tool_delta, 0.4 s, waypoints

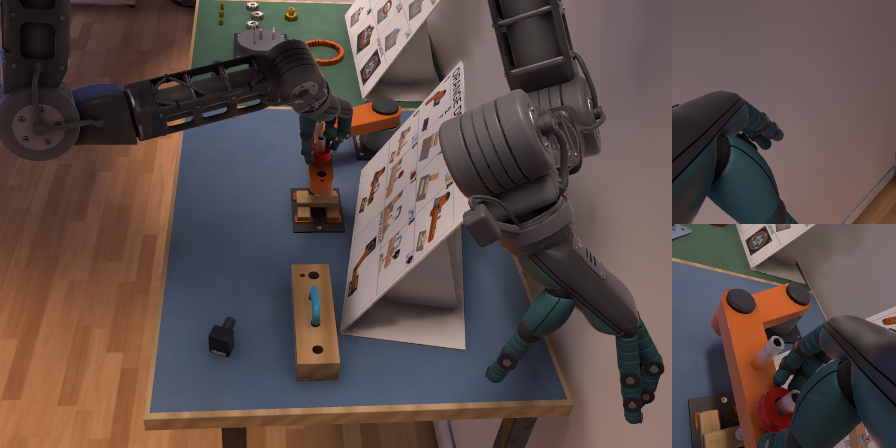R 24 730 1043, 0 100 0, 57 0 82, 44, tips 15 17 124, 24 76 125, 6 76 125, -10 40 66. L 234 513 394, -7 96 -27, -96 1 29, 96, tips 15 12 123, 21 -106 124, 4 -106 125, -13 -107 122. Camera 1628, 4 65 76, 100 -7 0

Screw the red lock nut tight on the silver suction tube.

R500500500499500501487t500507500i500492500m500494500r500500500 L499501501
